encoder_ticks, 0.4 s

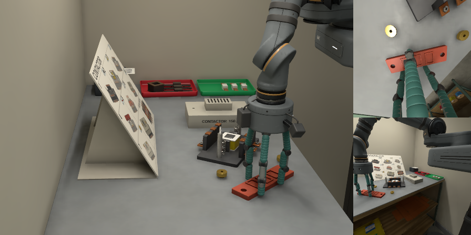R joints -24 -34 63 88 -9 34 71, 421 418 869, 0 0 -100, -36 -93 0, 71. Torso joints 876. Base. Camera 722 1446 1427, -9 -93 -36, -100 9 1
1774,1656,2769,3045,1947,2433,2856,71,876,0,0,2048

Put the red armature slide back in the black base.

1777,1652,2717,3067,1939,2465,2848,63,877,0,0,2048
